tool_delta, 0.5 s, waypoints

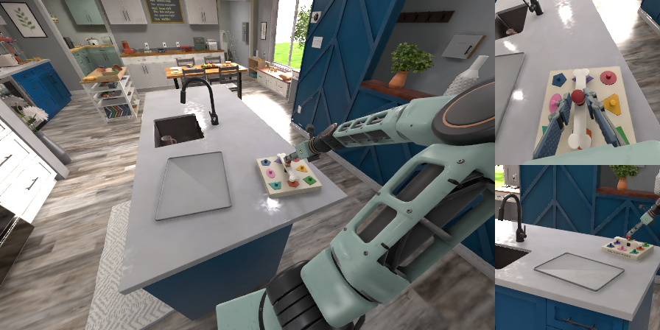R 210 497 631, -28 76 58, 90 0 43, 30. Base. Head -16 41. Camera 629, 0 65 76, 100 0 0

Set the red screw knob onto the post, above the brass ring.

R501500496501500499470 B500500500
